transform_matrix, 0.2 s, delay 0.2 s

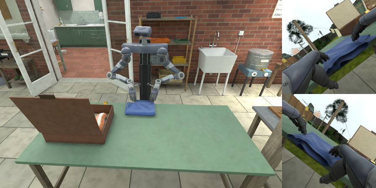R 447 -73 821, 50 20 -84, 83 18 53, 86, tips 14 -4 125, 20 97 125, 4 97 125, -12 98 122, -28 98 106. L 442 103 822, 51 -18 -84, -84 13 -53, 85, tips 15 3 125, 21 -97 126, 4 -98 126, -13 -95 122, -28 -95 107. Base. Camera 1823 133 1744, -85 -9 -52, -9 100 -2
right matrix: -0.259 0.829 0.496 0.447 0.963 0.180 0.203 -0.073 0.079 0.530 -0.844 0.821; gripper: 0.086; thumb: 0.014 -0.004 0.125; index: 0.020 0.097 0.125; middle: 0.004 0.097 0.125; ring: -0.012 0.098 0.122; little: -0.028 0.098 0.106
left matrix: -0.202 -0.838 0.507 0.442 -0.976 0.127 -0.180 0.103 0.086 -0.531 -0.843 0.822; gripper: 0.085; thumb: 0.015 0.003 0.125; index: 0.021 -0.097 0.126; middle: 0.004 -0.098 0.126; ring: -0.013 -0.095 0.122; little: -0.028 -0.095 0.107
base: 0.000 0.000 0.000

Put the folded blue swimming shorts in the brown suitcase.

right matrix: -0.259 0.828 0.497 0.484 0.963 0.179 0.204 -0.072 0.080 0.531 -0.843 0.814; thumb: 0.015 -0.004 0.125; index: 0.021 0.097 0.125
left matrix: -0.202 -0.837 0.509 0.480 -0.976 0.126 -0.179 0.104 0.086 -0.533 -0.842 0.815; gripper: 0.067; thumb: 0.015 -0.010 0.126; index: 0.021 -0.091 0.127; middle: 0.004 -0.094 0.126; ring: -0.013 -0.098 0.122; little: -0.028 -0.098 0.106
